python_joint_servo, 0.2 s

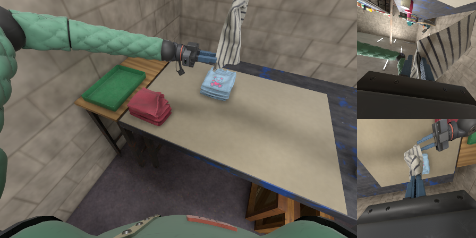R joints 109 44 -84 105 100 -104 86, 746 -195 1387, 13 -6 -99, 41 91 0, 2. L joints 96 29 -113 98 26 42 58, 729 -147 1171, -26 -96 0, 96 -26 0, 22. Torso joints 769. Base. Head 0 52. Camera 142 -2 1521, 61 0 -79, 0 -100 0
right.servo_j([1.906, 0.774, -1.461, 1.826, 1.744, -1.822, 1.495])
right.gripper.move(0.002)
left.servo_j([1.667, 0.506, -1.964, 1.710, 0.456, 0.732, 1.021])
left.gripper.move(0.022)
torso.move(0.769)
base.move(0.000, 0.000, 0.000)
head.move(-0.001, 0.899)

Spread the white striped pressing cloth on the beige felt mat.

right.gripper.move(0.005)
left.servo_j([1.669, 0.505, -1.964, 1.710, 0.456, 0.732, 1.023])
left.gripper.move(0.000)
